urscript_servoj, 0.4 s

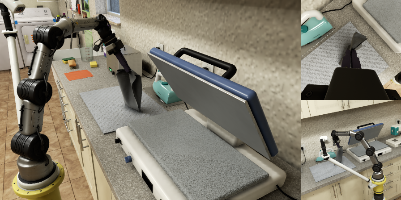R joints -39 21 3 70 -28 78 88, 455 223 1155, 41 -26 -87, -69 -72 -11, 2. Camera 59 -778 1509, 41 80 -43, 89 -46 0
servoj([-0.6757, 0.3583, 0.0497, 1.2185, -0.4929, 1.3625, 1.5313])
rq_move(248)

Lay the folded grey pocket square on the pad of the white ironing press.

servoj([-0.5482, 0.1554, 0.0831, 1.4248, -0.4571, 1.1687, 1.1575])
rq_move(255)
